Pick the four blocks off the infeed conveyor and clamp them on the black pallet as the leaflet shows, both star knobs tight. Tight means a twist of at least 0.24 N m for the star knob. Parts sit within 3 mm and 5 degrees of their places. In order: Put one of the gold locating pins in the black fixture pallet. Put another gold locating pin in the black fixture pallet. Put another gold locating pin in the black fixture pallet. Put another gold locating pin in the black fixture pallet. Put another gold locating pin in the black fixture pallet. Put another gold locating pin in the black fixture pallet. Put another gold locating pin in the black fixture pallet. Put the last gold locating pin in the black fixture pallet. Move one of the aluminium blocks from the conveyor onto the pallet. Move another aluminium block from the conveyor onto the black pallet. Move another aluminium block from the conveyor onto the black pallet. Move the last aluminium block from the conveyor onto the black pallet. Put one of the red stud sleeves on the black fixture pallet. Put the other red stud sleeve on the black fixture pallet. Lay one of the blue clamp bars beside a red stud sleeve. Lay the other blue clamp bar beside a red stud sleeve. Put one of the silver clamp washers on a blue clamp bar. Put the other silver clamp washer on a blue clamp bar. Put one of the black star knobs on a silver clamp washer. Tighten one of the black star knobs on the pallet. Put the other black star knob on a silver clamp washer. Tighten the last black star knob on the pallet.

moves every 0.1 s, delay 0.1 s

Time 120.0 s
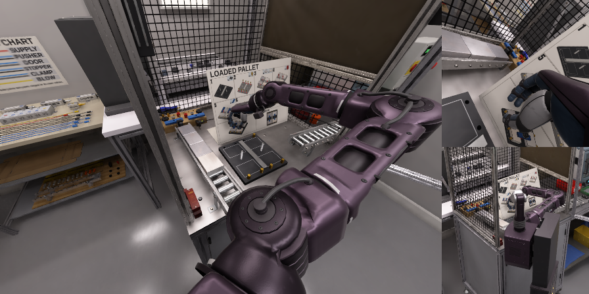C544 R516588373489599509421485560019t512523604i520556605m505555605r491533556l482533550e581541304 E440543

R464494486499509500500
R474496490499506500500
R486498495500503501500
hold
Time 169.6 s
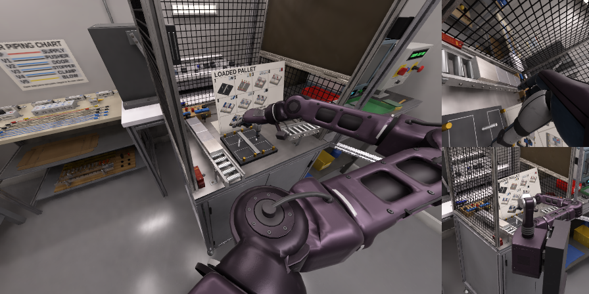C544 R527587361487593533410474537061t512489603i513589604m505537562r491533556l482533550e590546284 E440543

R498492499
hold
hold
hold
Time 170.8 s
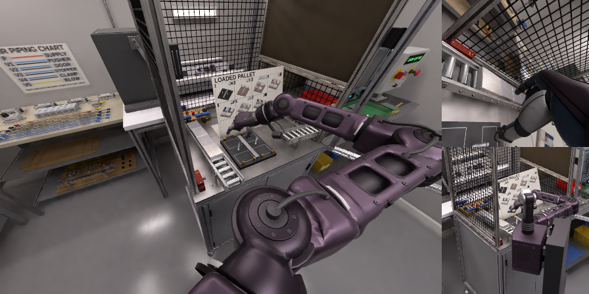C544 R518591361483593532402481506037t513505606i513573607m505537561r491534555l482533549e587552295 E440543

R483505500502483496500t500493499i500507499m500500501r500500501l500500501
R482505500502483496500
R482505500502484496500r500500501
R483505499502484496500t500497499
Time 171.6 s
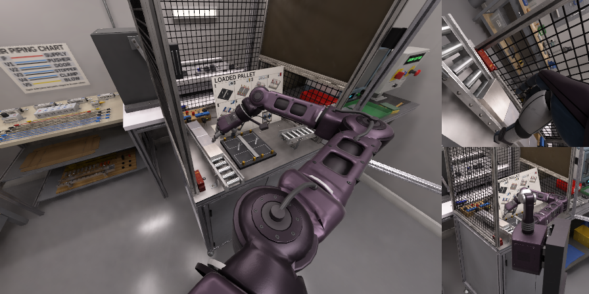C544 R503596361480594528411494456047t513499605i513580606m505537562r492534556l482533550e577555314 E440543

R481508497502485497500
R482511494502490497500
R484512493501495498500
R491508495
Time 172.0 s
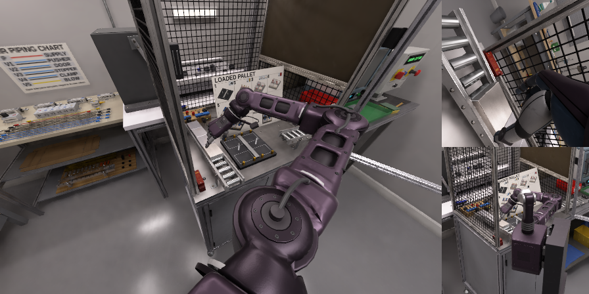C544 R497600360479594527418498442047t513499605i513580606m505537562r492534556l482533550e572556319 E440543

hold
hold
hold
hold
hold
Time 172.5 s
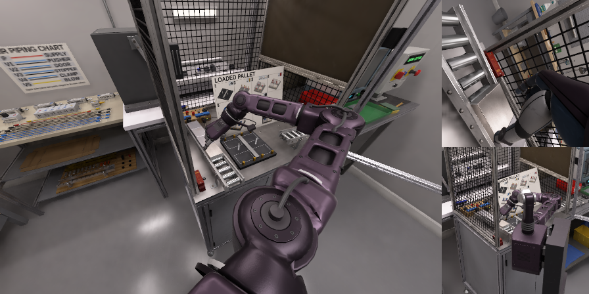C544 R496601359479594526419499442047t513499605i513580606m505537562r492534556l482533550e571556320 E440543

R498506500
R498512500
R498513500
R499511500
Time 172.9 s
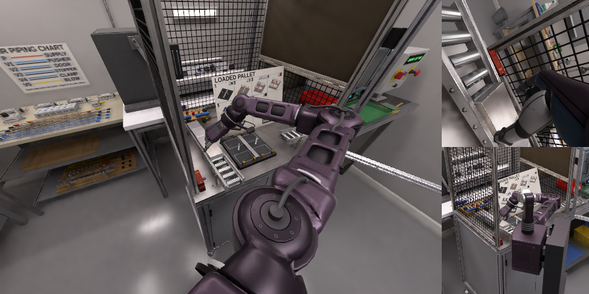C544 R495605360479594526419498442047t513499605i513580606m505537562r492534556l482533550e570556320 E440543

R499509499
R499508499
R499505499
hold
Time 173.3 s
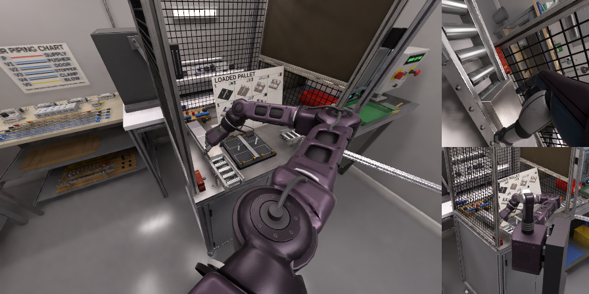C544 R495609360479594526419498442047t513499605i513580606m505537562r492534556l482533550e570556321 E440543

hold
Rt500504500i500496500
hold
Rt500504500
Rt500504500i500497500
Rt500504500i500496500
Rt500501500
Rt500510500i500490500m500500499r500500499l500500499
Rt501524498i501477498m500500497r500500497l500500498
Rt502534494i503467494
Rm500500497l501500498
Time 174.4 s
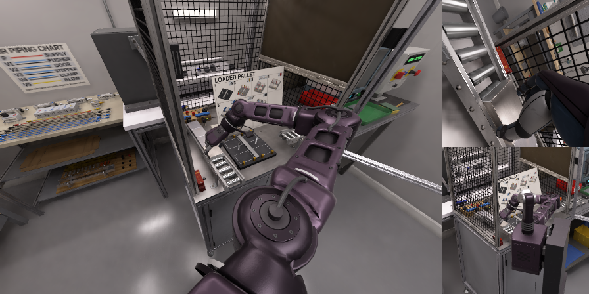C544 R495609360479594526419499442036t513506605i512573606m505537560r492534553l482533549e570556321 E440543

Rt502534493i504466493m500500497r500500498l501501498
Rr500500498
Rm500500497r500500498l500500498
hold
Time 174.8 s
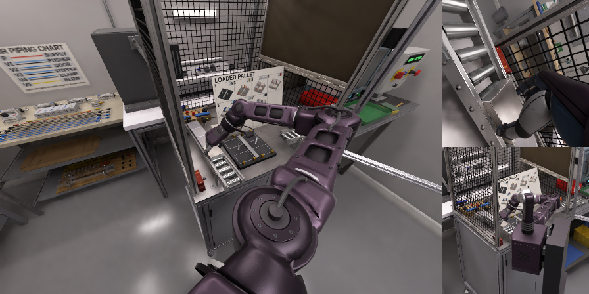C544 R495609360479594526419498442036t513507605i514573606m505537557r492534551l482534547e570556321 E440543

R500495499m500500498r500500498l500500498
R502484498m500500498r500500498
R509476500500501500500
R523476506501504500500m500501498r500501498l500501498
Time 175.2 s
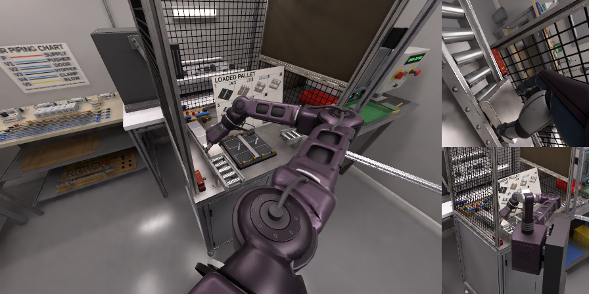C544 R496604359479594526419498442036t513507605i515573606m505537554r492534549l482534545e571556320 E440543

R530481510501509500500
R527491509501514500500
R522498506501518499500
R519501505501519499500
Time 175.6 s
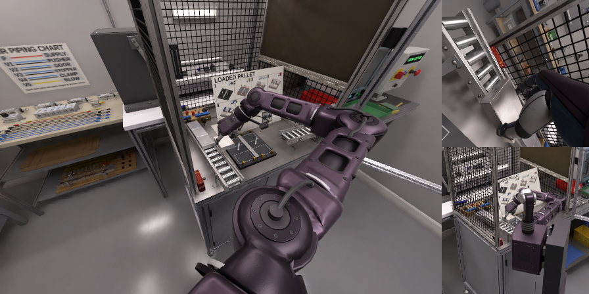C544 R509599364486594531409499459036t513507605i515573606m505538553r492535548l482535543e578554311 E440543

R518501504501519500500t504533493r500501499
R519501504501519500500
R518500504502518499500
R517500504502518499500
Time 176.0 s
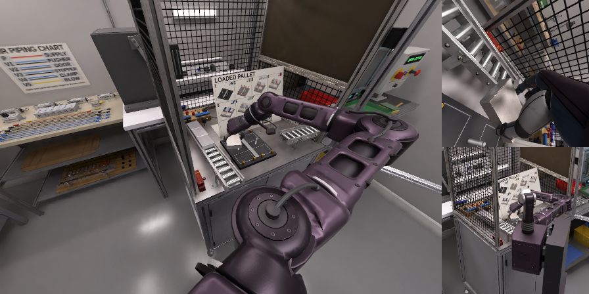C544 R518599366496593536401500487036t514507605i515573606m505538553r492535547l482535543e583551304 E440543

R517500504501519500500
R517501504501519500500e506493488
R517501504501519499500
R517500505502519499500
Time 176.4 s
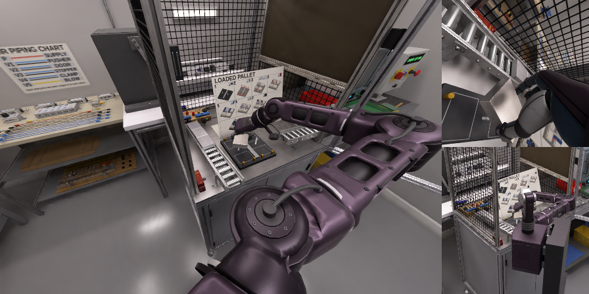C544 R525601368505593537401501512036t514507605i515573606m505538553r492535547l482535543e585549299 E440543

R517500505502518499500
R517500505501518500500
R517501504501519500500
R517501504501519499500
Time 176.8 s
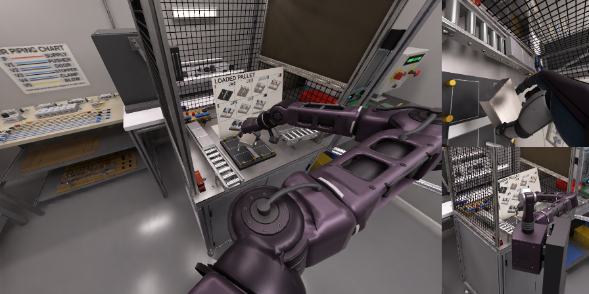C544 R535602370517592535410501543036t514507605i515573606m505538553r492535547l482535543e586541295 E440543

R517500505501519499500
R517500506502519500500e502502496
R518501506502519500500e504510496
R519501505501519499500
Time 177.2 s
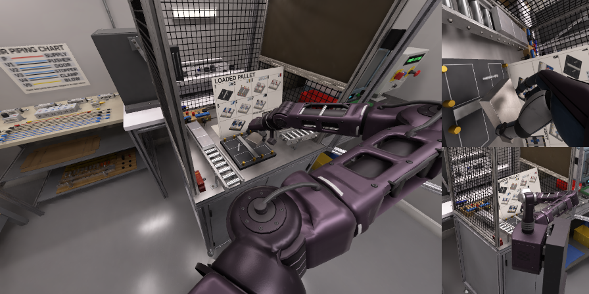C544 R543602372526591531423500564036t514507605i515573606m505538553r492535547l482535543e586539293 E440543

R518506505501518499500
R515517505501516499500
R510525504501511499500
R504527501501506500500
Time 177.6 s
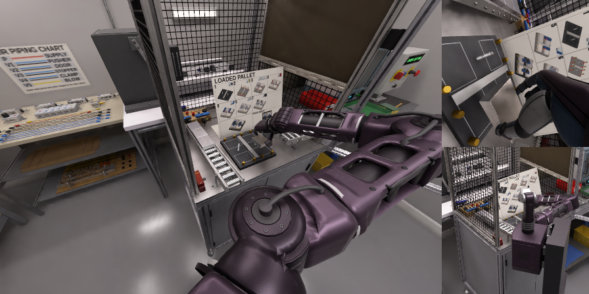C544 R551608374534591525441500581036t514507605i515573606m505538553r492535547l482535543e587545293 E440543

R500521499
R498510498
hold
R498498499
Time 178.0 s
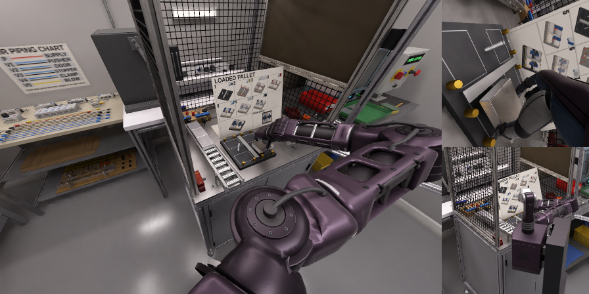C544 R552615374534591524444499583036t514507605i515573606m505538553r492535547l482535543e587550294 E440543

hold
R500501500
R501507501501501500500
R502511502502501500500
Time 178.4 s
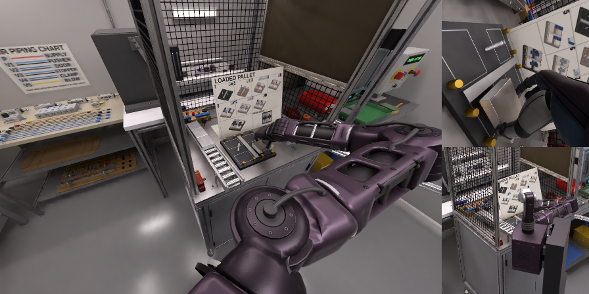C544 R552616375535591524444499583036t514507605i515573606m505538553r492535547l482535543e587550295 E440543

R500510501
R498508499501500499500
R498506498
R498503498
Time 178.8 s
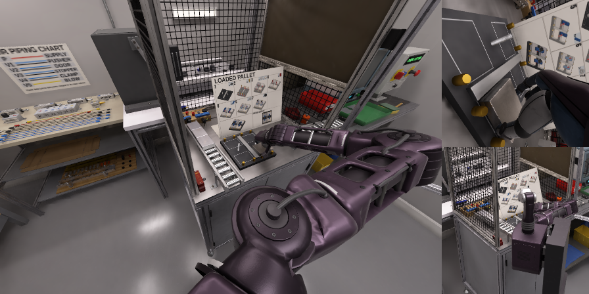C544 R553621375535590526444498583036t514507605i515573606m505538553r492535547l482535543e587554295 E440543

hold
hold
hold
R498494499e501500498
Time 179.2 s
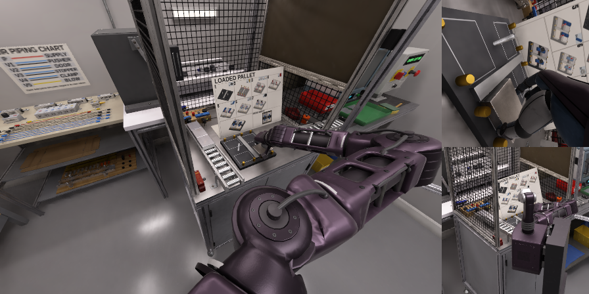C544 R553621375535590526444498583036t513507605i515573606m505538553r492535547l482535543e587555295 E440543

R498489499
R499486499
R499487499
R498492499
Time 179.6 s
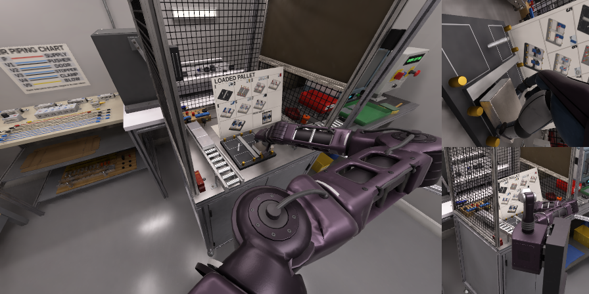C544 R553617375535590526444498583036t514507605i515573606m505538553r492535547l482535543e588553294 E440543

hold
Rt504533492i501466492
hold
R499499500
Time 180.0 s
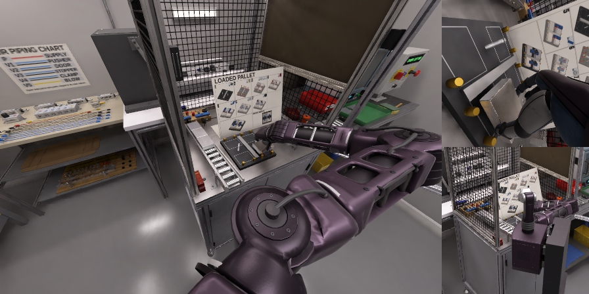C544 R553616375535590526444498583036t516506605i514573606m505538553r492535547l482535543e588553294 E440543

R499503500500501500500t500534493i502467493
R499508501500502500500
R499509501
R499508500
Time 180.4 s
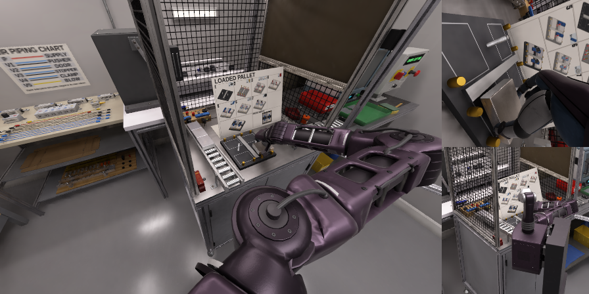C544 R553619375536590525446498584036t517506605i512573605m505538553r492535547l482535543e587554295 E440543

R498506498t498534493
R497504497
hold
hold
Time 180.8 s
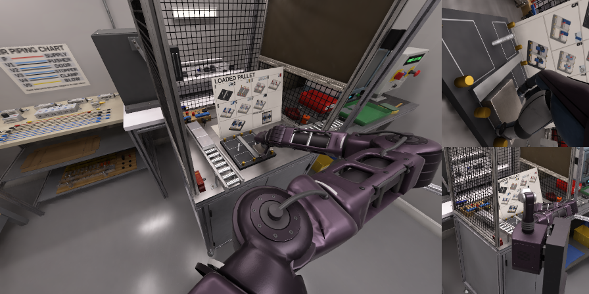C544 R553621375536590525446498584036t514506605i512573605m505538553r492535547l482535543e587556295 E440543

hold
R499498500
hold
R498498499
R497498498
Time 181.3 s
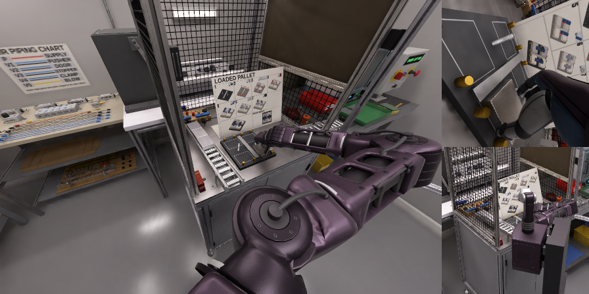C544 R553621375536590525446498584037t514506605i512573605m505538553r492535547l482535543e587556295 E440543

R497498498t500534493
R498500499
hold
R498500499
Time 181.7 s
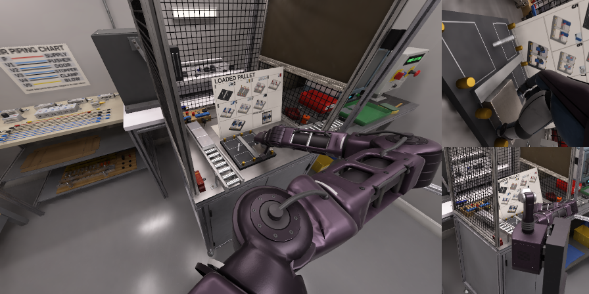C544 R552621375536590525446498584037t513506605i512573605m505538553r492535547l482535543e587556295 E440543

hold
hold
hold
R499500500t500518499i502482499
Rt501500500i500499500
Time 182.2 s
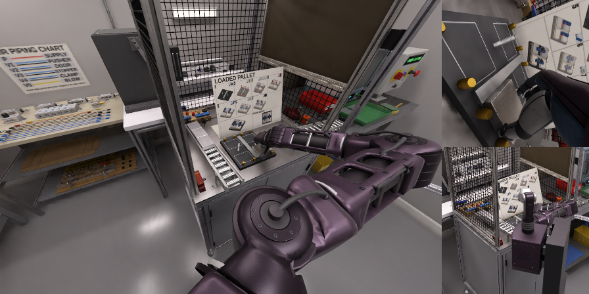C544 R552621374536590525446498584037t512506605i512573605m505538553r492535547l482535543e587556295 E440543

Rt500498500i500502500
R499499499t500497500i499504500
Rt501491499i500509500m500499502r500500501l500500501
Rt500493500i500508500m500499506r500499505l501498502
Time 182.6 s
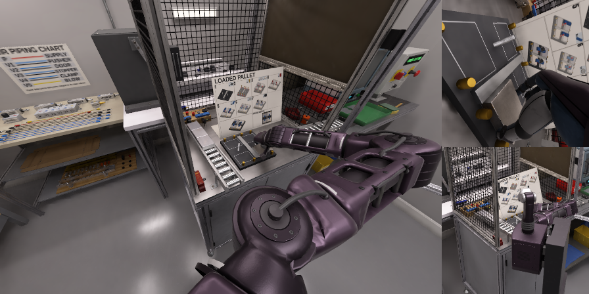C544 R552621375536590525446498584041t512503605i512576605m505538553r492535547l482535543e587556295 E440543

Rt501496500i501502500m500498506r500499504l500498504
Rt500501500m500499506l500499503
Ri500497500m500500504r500498503l500500502
Rm500501503l500501503
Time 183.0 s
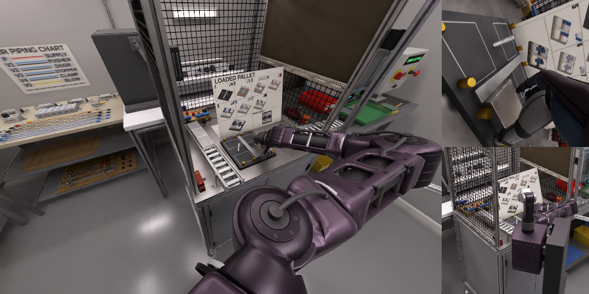C544 R552621374536590525446498584048t513497604i513581606m505536560r492534551l482533546e587556295 E440543

hold
Rr500500501l500500501
Rr500501502l501499502
R499499500
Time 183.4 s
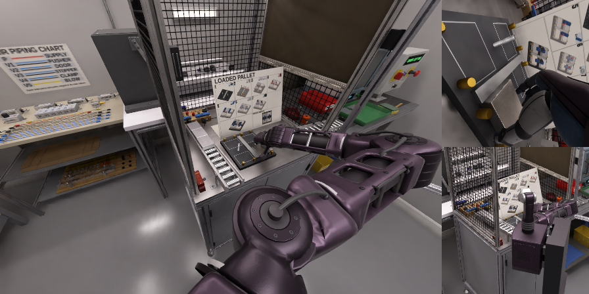C544 R552621374536590525446498584047t513498604i512580606m505537562r492533554l482533549e587556295 E440543

R498491499
R496478496
R491465492500499499500e503483492
R486457489499497500500e502479491
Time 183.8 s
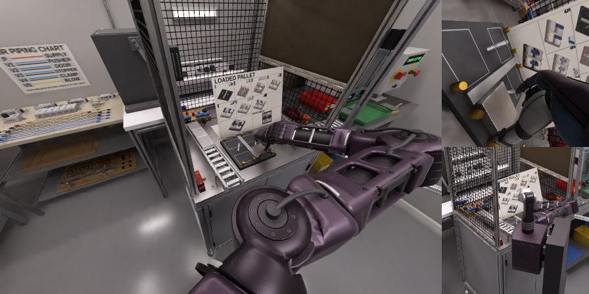C544 R551615373536590525446498584047t513498604i512580606m505537562r492533555l483533550e588553294 E440543

R480462490499493500500e499479496
R475477495499487500500e497483502
R473490500499482500500e495488508
R474497502498481500500e494490511
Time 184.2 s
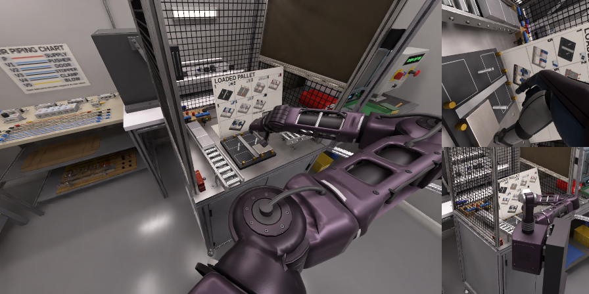C544 R542601371532590529434499575047t513498604i512580606m505537562r492533555l483533550e587545293 E440543

R476499503498481500500e493491512
R476499502499481501500
R476499502499481501500
R477499502499481500500
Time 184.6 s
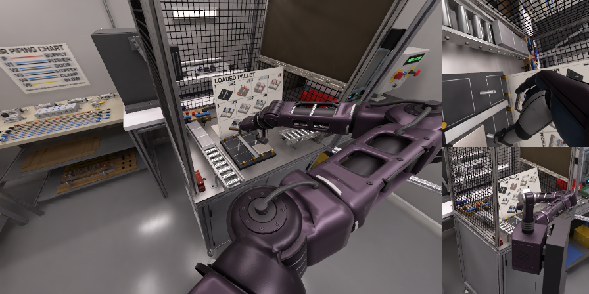C544 R531601373521591535414500550047t513498604i512580606m505537562r492533555l483533550e584540299 E440543

R477499503499481500500
R477500502498482500500
R478500502498482500500
R478499502499481501500
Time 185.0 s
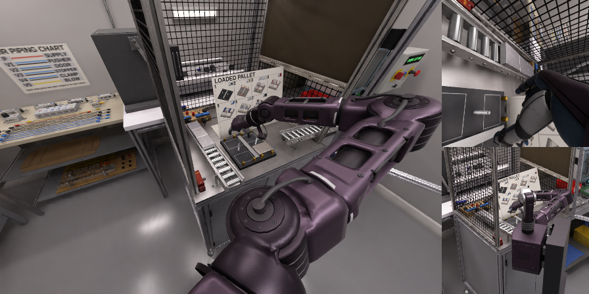C544 R522601374512592537404501528047t513498604i512580606m505537562r492533555l483533550e581541304 E440543

R478499502499481501500
R477499503499481500500
R477499503499481500500
R477499503499481500500
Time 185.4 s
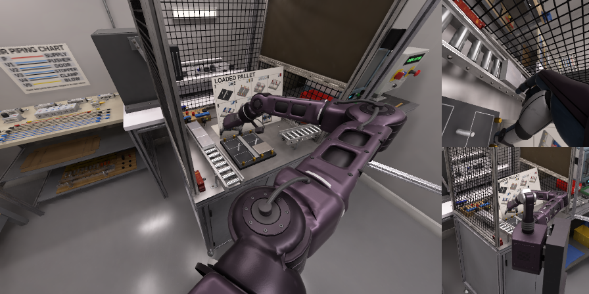C544 R511600376499593537400500496047t513498604i512580606m505537562r492533555l483533550e577549313 E440543

R477499502498481500500
R477499503498481500500
R476500503499482500500
R476500503499482500500
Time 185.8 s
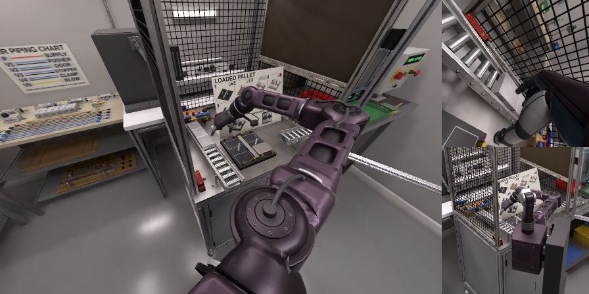C544 R501600377488594533405499468047t513498604i512580606m505537562r492533555l483533550e569553322 E440543

R476500503499482500500
R475500503499482500500
R475504499499486500500
R478510495499491500500
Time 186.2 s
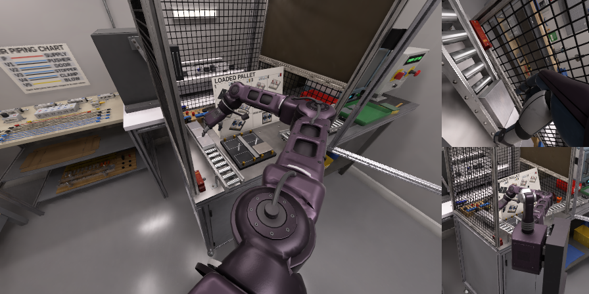C544 R491601378480594527417498445047t513498604i512580606m505537562r492533555l483533550e558556330 E440543

R486510494500496500500
R494505496
hold
hold
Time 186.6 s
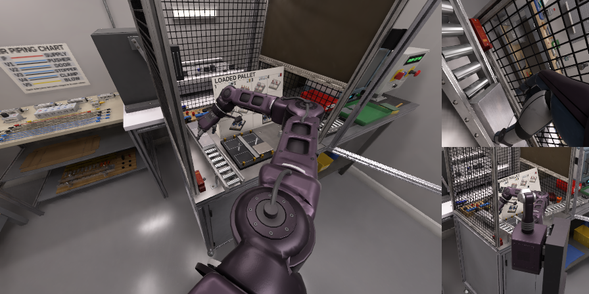C544 R487604377479594526419498442047t513498604i512580606m505537562r492533555l483533550e556556332 E440543

R500499499
hold
hold
R500499499
hold
R500499498
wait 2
